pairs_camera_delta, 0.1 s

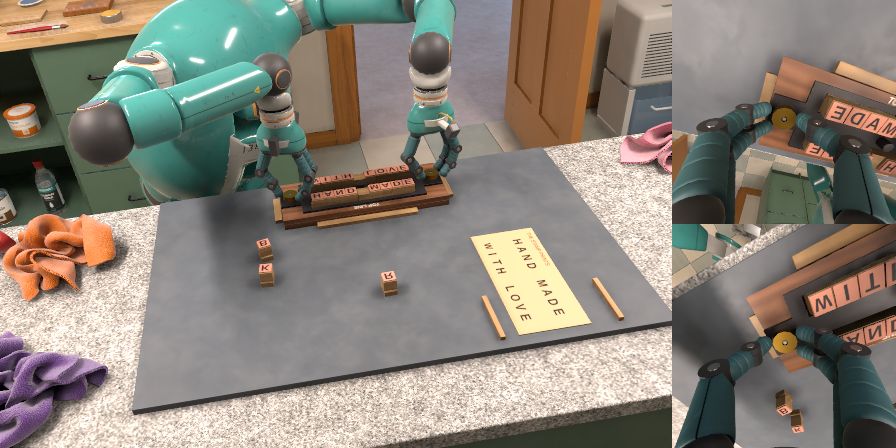R -89 -64 1250, 9 80 59, 97 6 -24, 27, tips 0 -22 146, 12 21 146, -12 22 147. L 182 -104 1269, 9 80 59, -92 30 -27, 26, tips 0 21 145, 12 -22 146, -12 -21 146. Base. Camera 1605, -9 -80 -60

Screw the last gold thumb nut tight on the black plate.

R: position x=+0 y=+1 z=-1 rotation rx=-2.3 ry=-22.4 rz=-16.0 thumb thumb_x=+0 thumb_y=+0 thumb_z=+0 index index_x=+0 index_y=+0 index_z=+0 middle middle_x=+0 middle_y=+0 middle_z=+0 | L: position x=+0 y=+1 z=-1 rotation rx=-2.4 ry=-22.3 rz=-16.6 grip=-1 thumb thumb_x=+0 thumb_y=-1 thumb_z=+0 index index_x=+0 index_y=+0 index_z=+0 middle middle_x=+0 middle_y=+0 middle_z=+0 | base forward=+0 left=+0 turn_left=+0.0
